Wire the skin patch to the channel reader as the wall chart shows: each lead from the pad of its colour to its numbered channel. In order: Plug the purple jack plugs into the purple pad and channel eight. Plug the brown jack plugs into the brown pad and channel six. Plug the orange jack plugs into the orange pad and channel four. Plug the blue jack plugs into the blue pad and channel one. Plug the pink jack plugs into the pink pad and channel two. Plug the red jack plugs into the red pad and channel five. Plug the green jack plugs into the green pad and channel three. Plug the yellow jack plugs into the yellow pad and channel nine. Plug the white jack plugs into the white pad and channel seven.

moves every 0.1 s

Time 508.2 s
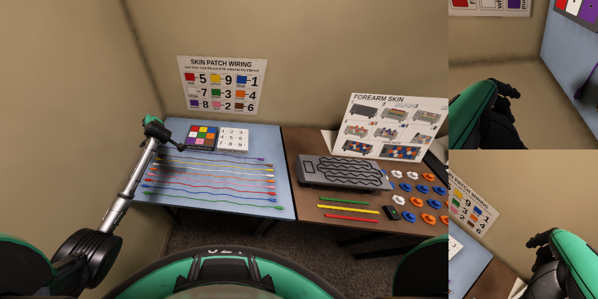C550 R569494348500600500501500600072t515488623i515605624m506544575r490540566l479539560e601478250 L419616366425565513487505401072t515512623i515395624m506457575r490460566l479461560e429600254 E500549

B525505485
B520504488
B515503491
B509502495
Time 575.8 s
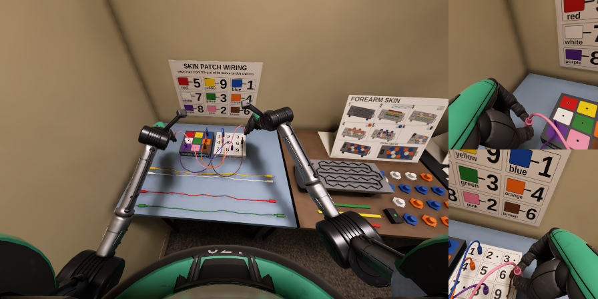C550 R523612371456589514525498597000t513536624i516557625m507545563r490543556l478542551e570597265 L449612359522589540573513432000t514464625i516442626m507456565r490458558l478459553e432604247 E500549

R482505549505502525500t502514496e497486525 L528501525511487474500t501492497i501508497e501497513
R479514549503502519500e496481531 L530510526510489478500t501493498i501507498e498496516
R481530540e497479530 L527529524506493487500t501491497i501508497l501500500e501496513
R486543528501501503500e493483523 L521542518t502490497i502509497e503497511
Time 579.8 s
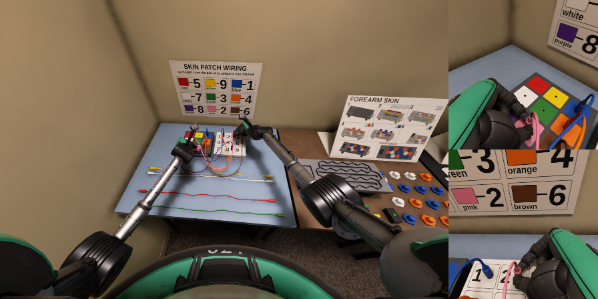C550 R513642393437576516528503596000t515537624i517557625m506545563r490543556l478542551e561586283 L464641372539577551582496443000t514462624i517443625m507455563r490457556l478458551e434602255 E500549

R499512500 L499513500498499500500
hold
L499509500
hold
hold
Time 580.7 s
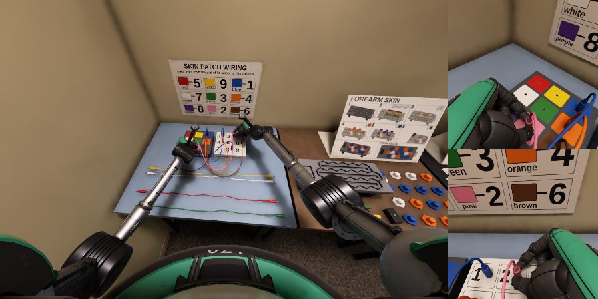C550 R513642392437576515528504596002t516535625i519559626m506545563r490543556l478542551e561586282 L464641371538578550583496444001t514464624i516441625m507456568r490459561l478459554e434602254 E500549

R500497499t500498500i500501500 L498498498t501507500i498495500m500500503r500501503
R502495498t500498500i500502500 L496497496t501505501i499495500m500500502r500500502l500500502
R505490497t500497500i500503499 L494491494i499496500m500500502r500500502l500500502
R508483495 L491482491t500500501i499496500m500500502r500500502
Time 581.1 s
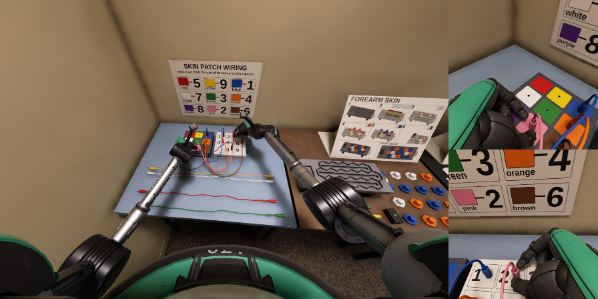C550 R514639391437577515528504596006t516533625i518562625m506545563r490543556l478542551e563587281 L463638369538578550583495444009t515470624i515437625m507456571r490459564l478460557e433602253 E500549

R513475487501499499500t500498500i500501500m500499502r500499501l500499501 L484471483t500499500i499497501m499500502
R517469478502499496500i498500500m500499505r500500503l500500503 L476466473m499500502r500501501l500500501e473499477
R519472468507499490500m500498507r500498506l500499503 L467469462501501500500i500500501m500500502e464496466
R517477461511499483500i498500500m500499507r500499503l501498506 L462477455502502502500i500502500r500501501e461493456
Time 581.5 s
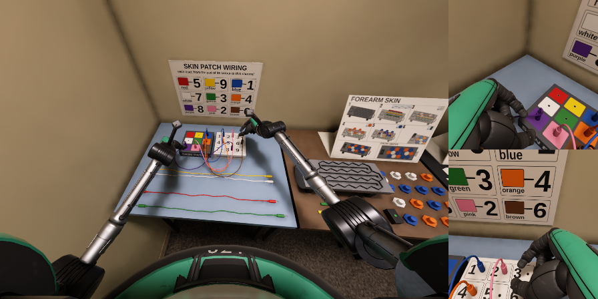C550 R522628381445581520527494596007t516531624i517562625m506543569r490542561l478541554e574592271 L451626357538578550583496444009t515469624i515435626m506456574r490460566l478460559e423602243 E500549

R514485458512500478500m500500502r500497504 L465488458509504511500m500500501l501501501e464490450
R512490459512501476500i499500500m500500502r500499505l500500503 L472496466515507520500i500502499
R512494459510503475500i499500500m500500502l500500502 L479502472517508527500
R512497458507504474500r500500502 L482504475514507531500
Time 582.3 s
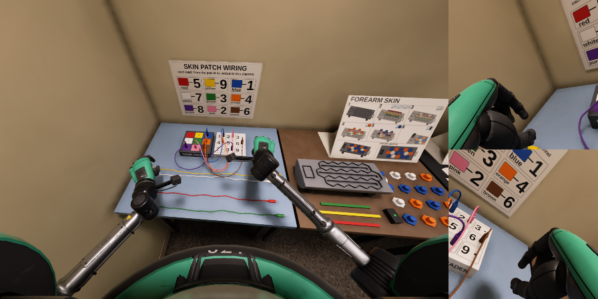C550 R535625347515592536518462591008t516531625i515563626m506544574r490540566l479539560e583600246 L431627333485575564547562437008t515469624i515437625m506456574r490460566l479461559e407593215 E500549

R509509460491506474500e495504493 L484512481486500532500
R509510462489505474500 L486512483482500530500
R508512464487504474500 L487512485479500527500
R508514466485503475500 L489513487476501525500
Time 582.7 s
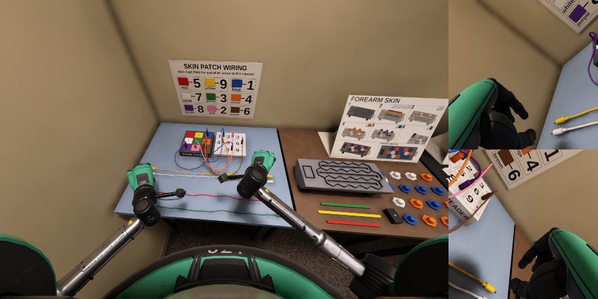C550 R540629330549585520511471595008t516531625i515563626m506544574r490540566l479539560e581602243 L424632325453577543520557421008t515469624i515437625m506456574r490460566l479461559e404592215 E500549

R507515468483502476500 L490513489474503524500
R507517468482501477500 L491513490473504522500
R508521467483500480500 L491514491473505519500
R509525466486500485500e494504483 L493515493474506516500
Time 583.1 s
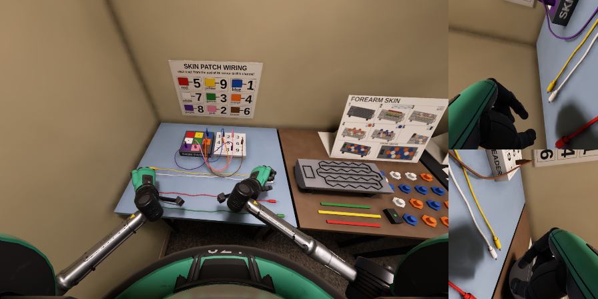C550 R545636316573568502506491599008t516531625i515563626m506544574r490540566l479539560e578603242 L419638320432571518501526404008t515469624i515437625m506456574r490460566l479461559e403592219 E500549

R508526470492500491500e497503478 L494516493478505513500
R506525477 L494517493483504510500
R504521487 L495517495490503505500
R502516494 L497516498
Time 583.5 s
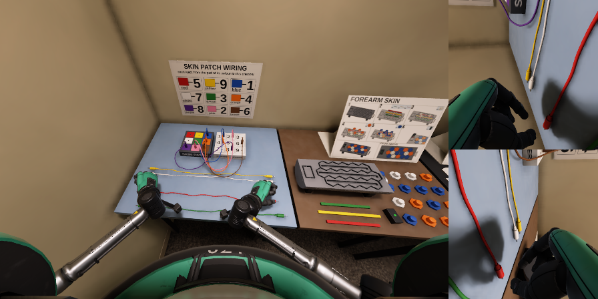C550 R547645308576565499506495600008t516531625i515563626m506544574r490540566l479539560e578604234 L416645317424565508494505400008t515469624i515437625m506456574r490460566l479461559e403592223 E500549

R500508498 L499510499499500500500
hold
hold
hold
R501505500500501500500 L500504499
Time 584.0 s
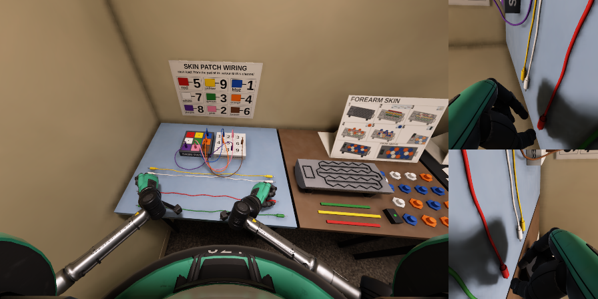C550 R547647307576565499506495600008t516531625i515563626m506544574r490540566l479539560e578604234 L416647317424565508494505400008t515469624i515437625m506456574r490460566l479461559e403592223 E500549

R501510500 L500509499e501501502
R501513500500501500500 L500513500e502502503
R500513500 L500513501e503503503
R500510501 L501510500
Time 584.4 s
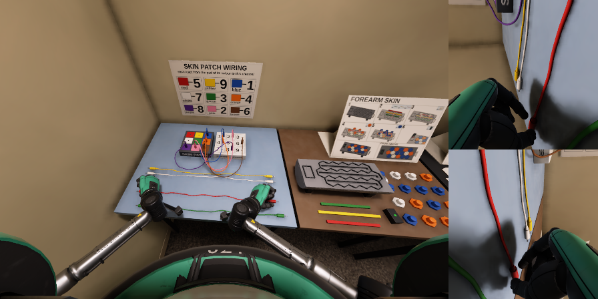C550 R547651307576565498507495600008t516531625i515563626m506544574r490540566l479539560e577604234 L416651317424565508494505400008t515469624i515437625m506456574r490460566l479461559e404593224 E500549

R500506501 L500506499
R501503500
L500502500500499500500
Rt502499500
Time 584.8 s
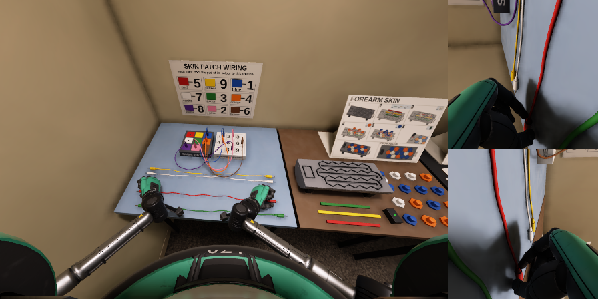C550 R547653308576565498507495600007t513531624i515563626m506544574r490540566l479539560e576604234 L416653317424565508494505400007t513469624i515437625m506456574r490460566l479461559e405594224 E500549

Rt503499500
Rt502503500i500497500 Lt503498500i500502500
Rt502504500i500495500 Lt502496500i500504500
Ri501494500
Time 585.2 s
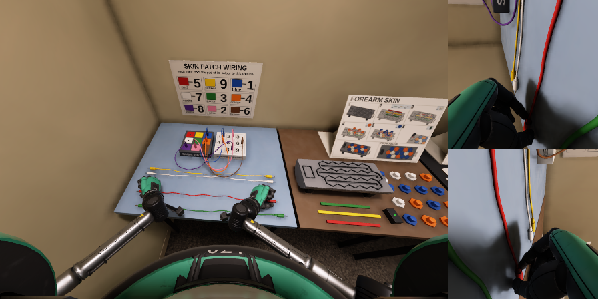C550 R547653308576565498507495600005t513533624i515561626m506544574r490540566l479539560e576604234 L416653317424564507495505400005t513467624i515438626m506456574r490460566l479461559e405594224 E500549

Rt502505500i501493500 Lt502495500i501505500
Ri501492499 Lt502496500i501506500
Rt501504500i501491499 Lt502496500i501506500
Rt502503499i501493498 L499502499t502500500
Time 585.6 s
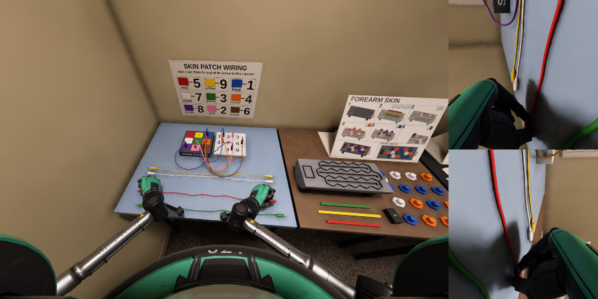C550 R547653308576565498507494600001t513535625i516558627m506544574r490540566l479539560e576604234 L417652317424564508495505400001t514465625i515441627m506456574r490460566l479461559e405594224 E500549

Rt502508497i502488496m500500497r500500498l500500498 Lt502495498i501507497m500500499r500500499
Rt503513495i503485493r500500497 Lt502490497i502512496m500500497r500500497l500500498
R500502499t503515495i502487495m500500497r500500497l501500497 Lt503487495i503515494
Rm500500497r500500497 Lt502488496m500500497r500500497l501500497
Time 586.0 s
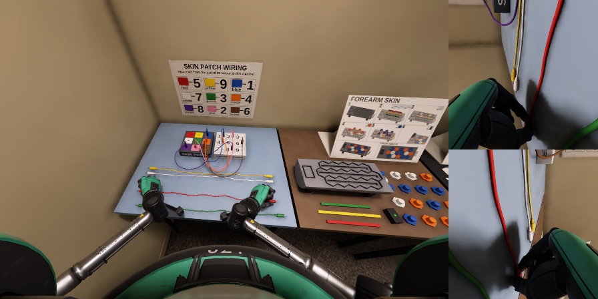C550 R547653308576565498507494600000t514535624i516557626m506544571r490540563l479539557e576604234 L416652317424564508495506400000t514463624i516442626m506456572r490460564l479461558e405594224 E500549

Rm500500497r500500497l501501497 Lt502488496m500500497r500500497
Lm500500497r500500497l501499497
Rt503513496i503486494m500500497r500500497l500500498 Lm500500497r500500497
R500501500m500500497l500500498 L500501500
R498493503m500500497r500501497l500500498 L502493503m500500497r500499497l500500498
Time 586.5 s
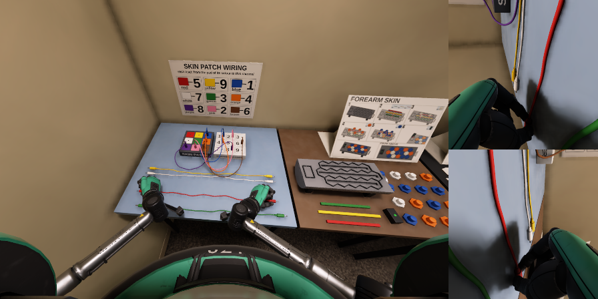C550 R547652308576564498507494600000t514536624i516557626m506544567r490540560l479540554e576604234 L416652317424564508495506400000t514463624i516442626m506456568r490460560l479460554e405594224 E500549

R495483508500501502500 L505483508500500498500
R491469517503504506500t501510497i501488496m500500497r500501498l500501498 L509469517501499494500t501490497i501512496m500500497l500500498
R488461524507507512500t501506498i500492497 L512461525502497488500t501494499i500508498m500500497r499499498l500499499
R487458530511510517500i500493498m500501499r499502499 L514457531504494480500t501495499i500507498m500499499r499498499
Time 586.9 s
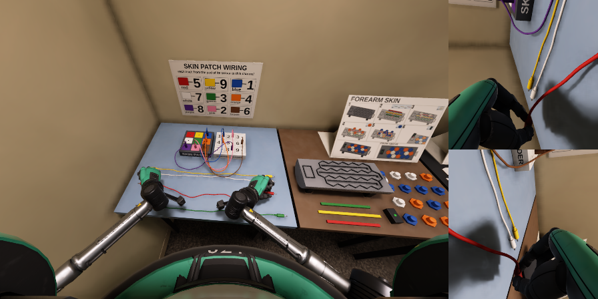C550 R544642314570571497513491599000t514535624i516557626m506544564r490541557l478541552e574605237 L420642324430571507497507400000t514464624i516443626m506456564r490459557l479460552e405594227 E500549

R487461533514512522500m500500501r499501500l500500501 L515458536506493474500r500498500
R486464535516514524500i501494498m500500502r500501501e482501516 L515462538506492472500t501493498i501506498m500500501r500499501l500500501e511506524
R486468536517514524500i501492497 L515466540507492471500m500500501e513506528
R486471537517514524500i501493498r500500501 L515469541507492470500
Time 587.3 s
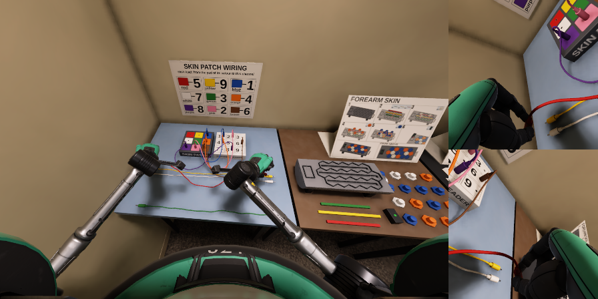C550 R537627329543590504537478590001t514535624i516557626m506544565r490542558l478541552e566605244 L427627339461592508513514402001t514465624i516443626m506456565r490458558l478459553e410597237 E500549

R486474536516514525500t501508498i501492498 L515473542507493470500i501507498m500500501r500500501
R486478536516514525500t502509497i502491497m500500499r500500499e478498514 L515476542507492470500t501491497i501508497
R486481537517515525500t502511497i502489496l500501499e490495520 L515480542507492470500t501490497i501510497m500500499r500500499l500499499
R486483536518515525500t502512497i502488496m500501498r500501498e502493526 L515483542507492470500t501489496i502511496m500500498r500499498
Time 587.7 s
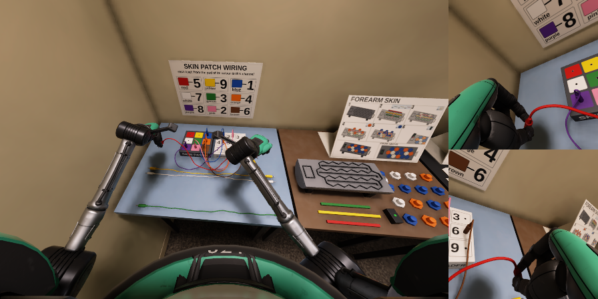C550 R530618345510597521563478574001t514535624i516556626m506544565r490542557l478541552e558604251 L435617357503599515530513406000t514464624i516443626m506455565r490458558l478459553e419599250 E500549

R487486536517515526500t502513496i502487495e509491527 L514486542507492470500t501488496i502512496
R486490536517514526500e509490525 L514491542507492470500t502487496i503513495l500500499
R484493536517514525500t502513496i502486495m500500499e508489524 L515495543507492471500i502513495m500500499r500500499
R480499539516513523500i502487495l500500499e504487527 L520502547506493475500e515491528
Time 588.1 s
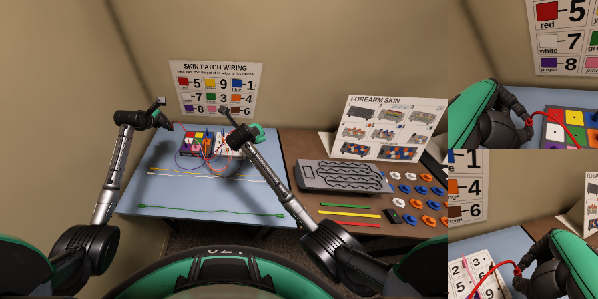C550 R522613361482588545583489554001t514535624i516556626m506545563r490543556l478542552e561600262 L443612376542587526545505411000t514464624i517443626m506455564r490457557l478458551e428598261 E500549

R477507543513511520500e499484531 L523510549505494480500e510486531
R478524541508507513500e496482531 L521527543503496489500e505485527
R482539533e489485523 L517541531501498496500e502487521
R490544518e488493510 L509545517e498491512
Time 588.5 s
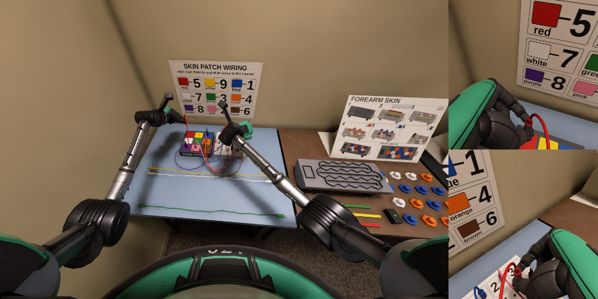C550 R513622378472577557590500544001t514535624i517556626m506545563r490543556l478542551e558593274 L453621394556576531550499413000t514464624i516443625m506455563r490457556l478458551e431592273 E500549

R495539506e490499501 L502541506501499501500e500496505
R499530500e495501498 L499532499
R499520498i502486495l501500500 L500522497
R500510498t502511497i502487496 L500511499t502488496i502510496
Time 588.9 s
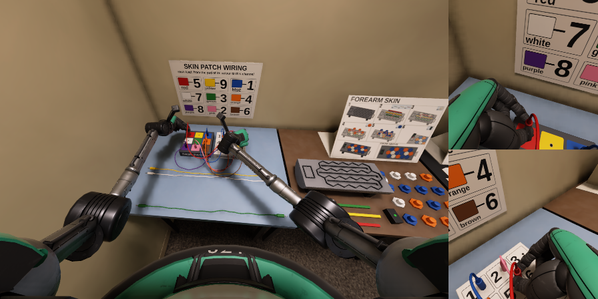C550 R511634380472577558590500544001t514535624i517556626m506545563r490543556l478542551e555593274 L454634396556576532550500413000t514464624i516443625m506455563r490457556l478458551e432591275 E500549

R500504499500500500500t501507498i501491497 Lt502492498i501506498
Rt501506499i500492498m500499501r500500501l500499501 L499501500t502493498i501505498m500500501r500500501l501500501
Rm500499502l500499502 Lm500500502
Rt501507498r500499502 Lt501494498r500501502l501501502
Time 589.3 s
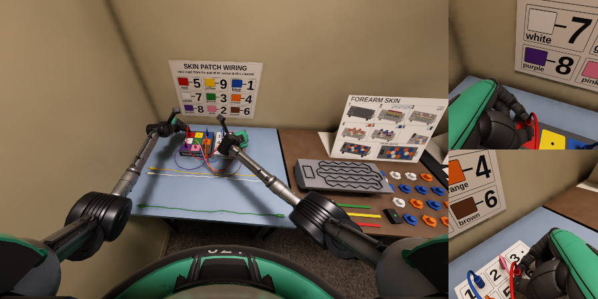C550 R511636380472577558590500544002t514534625i516556626m506544564r490543557l478541552e555593274 L454635396556576532550500413000t514464624i516442625m507455564r490457557l478458552e432591275 E500549

Rt501508498i501491497m500500502
R500501500499500501500t501511497i502488496m500500501l501500500 L500501500498500500500t501491497i501510497
R501502501498500501500t501512497i502487496m500500499r500501499 L500502500496499500500t501490497m500500499r500499499l500499499
R501503502498500501500r500501498l500501499 L501503501495499501500r500499498
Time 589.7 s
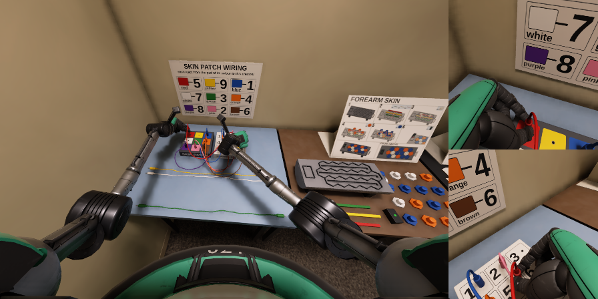C550 R511636380471577557590501544001t514534625i516556626m506544565r490542558l478541552e555593274 L453636396556577531550498414000t514464624i516442625m507455565r490458558l479459553e432590276 E500549

R500504501m500501498 L500504501i502510497m500500498l500499498
R500505500t502513496i503487495 L500505500
R500504500i502486495l500500499 L500505499
R500503500 L500504500
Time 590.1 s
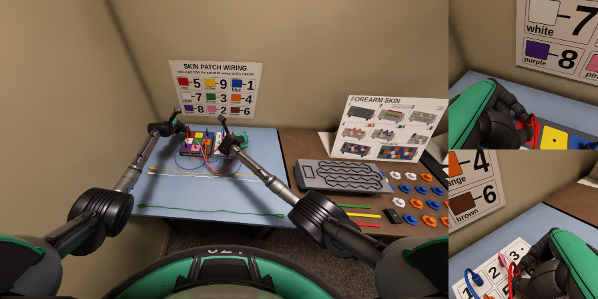C550 R511638380471578556590502544001t515535625i517556626m506545563r490543557l478542551e554593274 L454638396555579529551496414000t514464624i517443626m507455563r490457556l478458551e433589277 E500549

R500504500 L500504500
R500505500 L500505500
R500506499t502515495i503484494 L500505500
R500506499t501517494i503482493 L500506500t502487496i501512496
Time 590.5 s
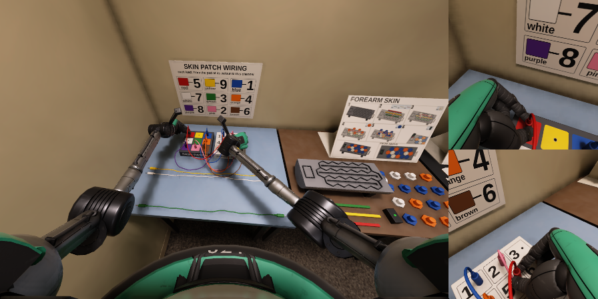C550 R511639380471577556590502544001t515535625i516556626m506545563r490543556l478542551e554593275 L453639396555578529551496414000t514464624i517443626m507455563r490457556l478458551e433589278 E500549

R500507500t502519493i504480492 L500506500t502485495i501514495
Rt502521492i504478491 L500506499t502483494i502516494e496499500
R500500501500500500500t502523492i504476490 L500500501500500500500t502482493i503518493e500500500
Rt502524491i505475489 L500500501t503480492i504520492
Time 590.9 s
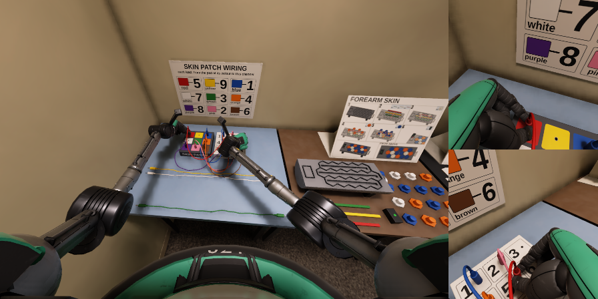C550 R511639380471577556590502544000t515535625i517556626m506545563r490543556l478542551e554593275 L453640396555578529551496414000t514463624i516443626m507455563r490457556l478458551e433589278 E500549

hold
hold
Li496521490
R500501500 L500499501
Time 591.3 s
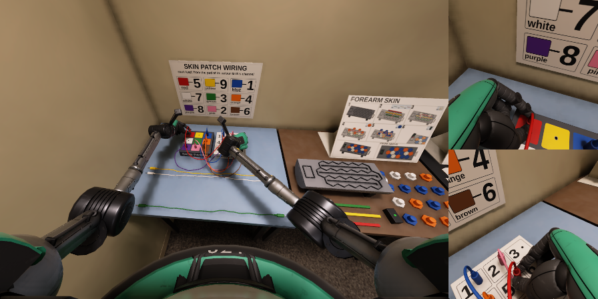C550 R511639380471577556590502544000t514535625i516555626m507545563r490543556l478542551e554593275 L453640396555578529551496414000t512461623i524444626m507455563r490457556l478458551e433589278 E500549

Rt503523491r499501499 Lt507482494i496522490
Rt502518494i503481493 Lt510482493i500521490
Rt503520493i504479492
Rt503522492i504477490
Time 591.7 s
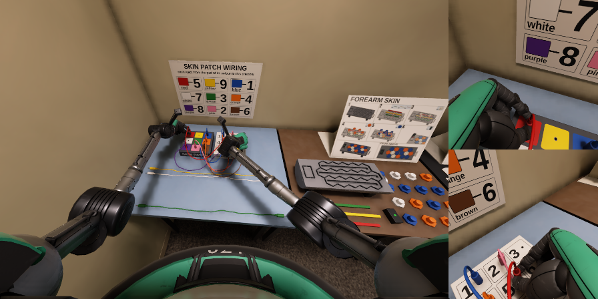C550 R511639380471577556590502544000t514535625i516556627m507545563r489543556l478542551e554593274 L453640396555578529551496414000t513462623i523444626m507455563r490457556l478458551e433589277 E500549

R501501500499500500500t503525490i505474488 Lt508481493i497521490r499499499
R501502500i505473488 L501501501t508479492i496523489
R501504500t503526490 L500503500t509481493i498522490
R501507500 L500506500t509483494i501516494m500499500e495497502
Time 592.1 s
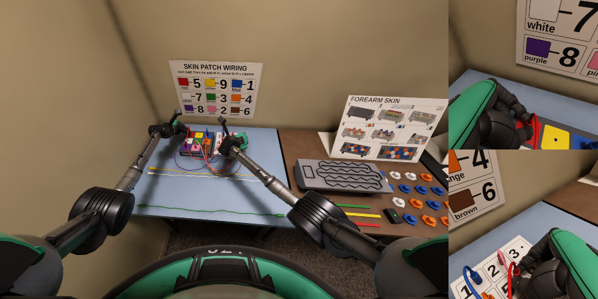C550 R511640380470578556590502544000t514535625i517555626m506545563r489543556l478542551e554593274 L453640396555578530551497414000t514464624i517444625m507455563r490457556l478458551e433589277 E500549

R501510499 L500509500t508480492i502517493e494496503
R501513499499500500500 L500511500t506477491i503518492
R501514499 L501511500499501499500t503477490i503520491
R501514500 L502512500
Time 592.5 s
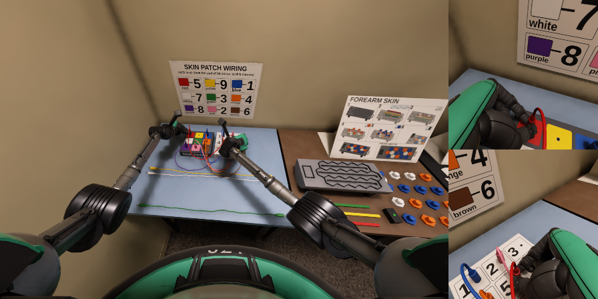C550 R512641381470577556590502544000t515535625i517555627m506545563r489543556l478542551e554593275 L453641397556578530551497414000t521463624i517445625m507455563r490457556l478458551e432588279 E500549

Lt499477491
R500512500 L503510501
Lt498478491i500521490
hold
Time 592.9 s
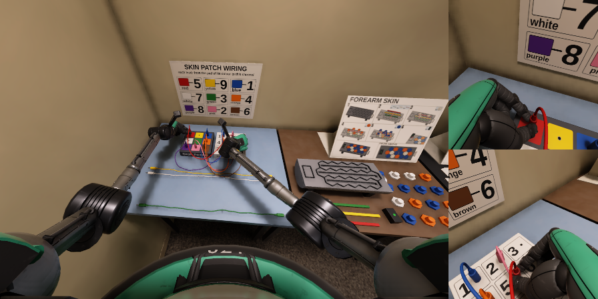C550 R512641381470577557590502544000t515536625i517555627m506545563r489543556l478542551e553593275 L453642397556577530550497414000t521463624i520445625m507455563r490457556l478458551e432588280 E500549

hold
L503506501t498481493i501517493
L503501501t499492498i500507498
L502498501t501500500i501500500
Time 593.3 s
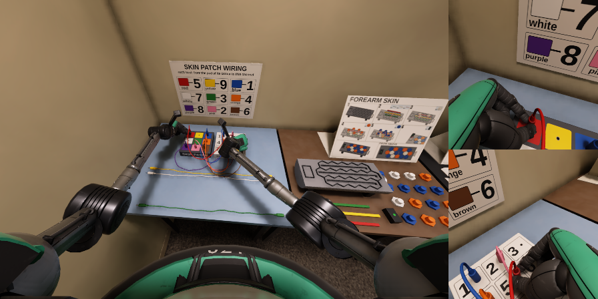C550 R511641381470577556590502544000t515536625i517555627m506545563r489543556l478542551e553593275 L453641397556578529550497414000t519463624i516444625m507455563r490457556l478458551e431588279 E500549

L502495501t502501500i502500500
L502495502t502502499i502499499
L501497502501500500500t502502499i501499499
L502500502504500502500t501504499i500498499
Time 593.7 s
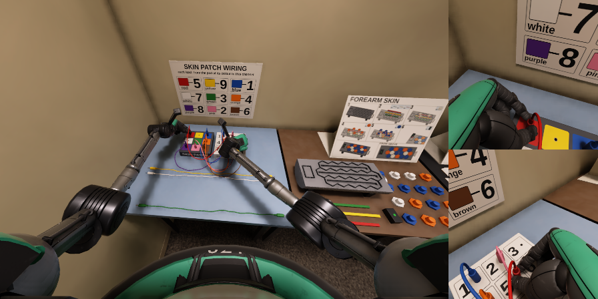C550 R511641381470577556590502544000t515536625i517555627m506545563r489543556l478542551e553593275 L453639397556578529550496414003t520466624i518441625m507455563r490457556l478458551e431589278 E500549

L503502502507500505500t501503500i500498500
L504501502
L502502501502500501500t498501501i499498501m500501504r500501502l500501501
Lt496501500i498498500m500501506r500502506l501503503
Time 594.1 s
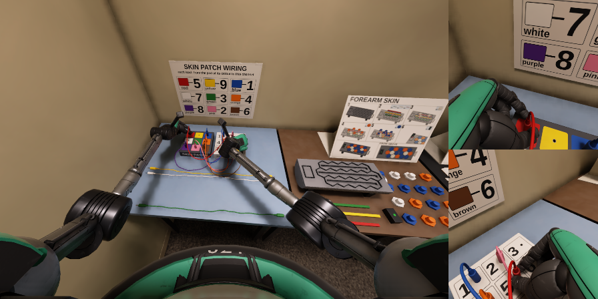C550 R511641381470577556590502544000t515536625i517555627m506545563r489543556l478542551e553593275 L454639397552578535550505414008t521469624i518439625m507455564r490457556l478458551e432590276 E500549

Lt496500500m500500506r500501504l500501504
Lt496500500i498499500m500500506r500502506l500501503
Lm500500502r500501505l500499504
L499502503m500500502r500502503l501501504
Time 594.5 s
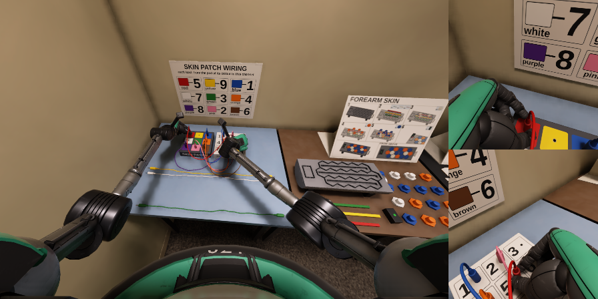C550 R511641381470577556590502544000t515536625i517555627m506545563r489543556l478542551e553593275 L454639397553578535550505414009t516469624i515437626m507456571r490460563l478460556e432590276 E500549

L499503504m500500502r500500502l501501504
hold
Lr500500501
Lm499501501
hold
Lt500496500i501505500m500501501
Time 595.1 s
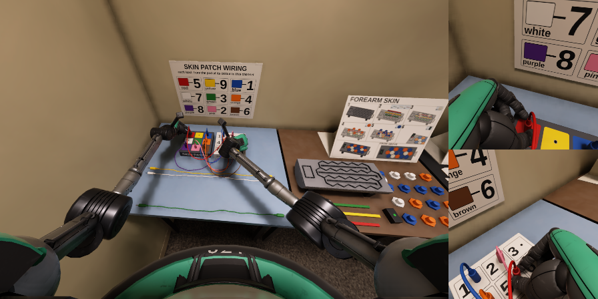C550 R511641381470577556590502544000t516536625i517555627m506545563r489543556l478542551e553593275 L454640397552578535550505414008t515470624i515437626m506456574r490460566l479461559e432590277 E500549

L501501500500500501500i501506500m500500501
Lt500496500i501506500
L501502501t499496500i500506500
Lt500498500i500501499
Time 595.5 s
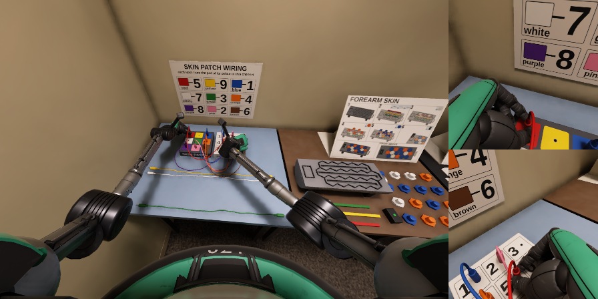C550 R511641381470577556590502544000t516536625i517555627m506545563r489543556l478542551e553593275 L454640397552578535550505414002t515466624i516442626m506456574r490460566l479461559e432590276 E500549

L501502502499500500500t500494498i501509497m500500499
L500503501t502485495i503517493m500500497r500500497l501500498
Lt502479491i504524489
L500504501i504523490m500500497r500500497l501500497
